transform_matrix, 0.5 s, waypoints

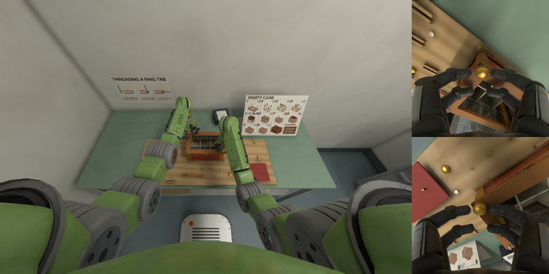R 515 -114 136, 5 -4 -100, 52 85 -1, 29, tips 19 -23 130, 18 23 131, -18 19 129, -18 -19 129. L 619 103 134, -6 -4 -100, 57 -82 0, 29, tips 18 23 130, 18 -22 130, -18 -19 129, -18 18 129. Base. Head 0 56. Camera 106 0 877, 56 0 -83, 0 -100 0
right matrix: -0.851 0.523 0.053 0.515 0.521 0.853 -0.040 -0.114 -0.066 -0.006 -0.998 0.136; gripper: 0.029; thumb: 0.019 -0.023 0.130; index: 0.018 0.023 0.131; middle: -0.018 0.019 0.129; ring: -0.018 -0.019 0.129
left matrix: 0.818 0.573 -0.056 0.619 0.572 -0.820 -0.039 0.103 -0.068 0.000 -0.998 0.134; gripper: 0.029; thumb: 0.018 0.023 0.130; index: 0.018 -0.022 0.130; middle: -0.018 -0.019 0.129; ring: -0.018 0.018 0.129
base: 0.000 0.000 0.000
head: 0.001 0.977

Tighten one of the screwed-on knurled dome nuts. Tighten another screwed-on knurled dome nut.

right matrix: -0.850 -0.524 0.054 0.514 -0.523 0.852 0.033 -0.095 -0.064 0.000 -0.998 0.136; thumb: 0.019 -0.022 0.131; index: 0.018 0.023 0.130; middle: -0.018 0.022 0.130; ring: -0.018 -0.022 0.130
left matrix: -0.153 0.988 0.007 0.637 0.986 0.153 -0.068 0.095 -0.068 -0.004 -0.998 0.134; thumb: 0.019 0.022 0.130; index: 0.018 -0.023 0.130; middle: -0.018 -0.021 0.130; ring: -0.018 0.022 0.130
base: 0.000 0.000 0.001
head: 0.003 0.978
